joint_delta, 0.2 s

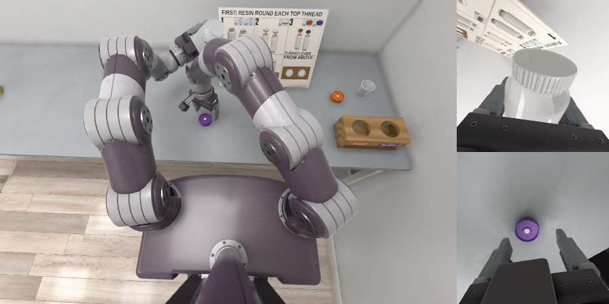R joints -37 57 0 82 -1 41 68, 450 106 74, 0 -1 -100, -51 -86 1, 78. L joints 9 51 29 67 -63 -82 -13, 651 89 260, 59 -80 14, 53 51 68, 70. Torso joints 778. Base. Head 2 68. Camera 1 4 769, 37 1 -93, 3 -100 0

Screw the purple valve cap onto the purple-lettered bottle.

R496532502473506491505500 L500500500500500500500491 B500500500
